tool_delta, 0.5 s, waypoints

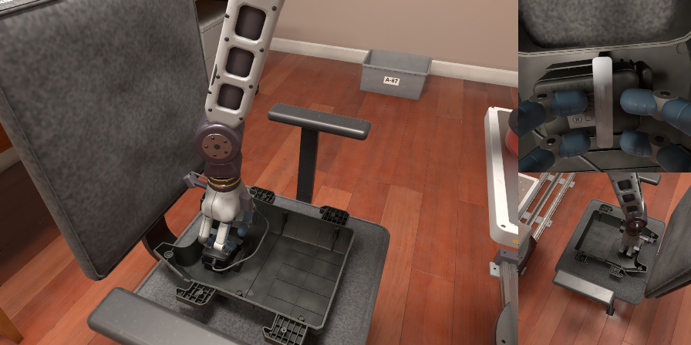R -64 573 517, 0 100 0, 46 0 89, 23, tips 19 -20 130, 18 19 130, -18 20 130, -18 -19 130. Base. Camera 1085, 0 61 79, 100 1 0

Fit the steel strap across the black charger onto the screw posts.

R496500464507506499517t500490500i500510500m500510500r500490500 B500501500
